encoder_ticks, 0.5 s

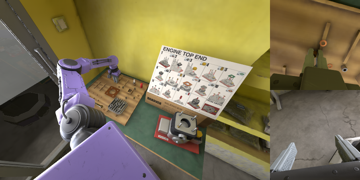R joints 17 27 53 52 -59 -52 37, -101 -287 486, -82 0 -57, 0 100 0, 94. L joints 113 84 40 71 -56 -77 27, 413 647 848, 0 0 -100, 37 -93 0, 10. Torso joints 776. Base. Head 48 50. Camera 102 57 1488, 43 47 -77, 74 -68 0
2236,2353,2646,2636,1376,1459,2467,94,3330,2998,2506,2852,1410,1172,2356,10,776,0,0,2048,2589,2616

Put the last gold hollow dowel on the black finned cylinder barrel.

2236,2353,2646,2636,1376,1459,2466,94,3411,3070,2540,2958,1349,1058,2469,0,776,0,0,2048,2588,2616
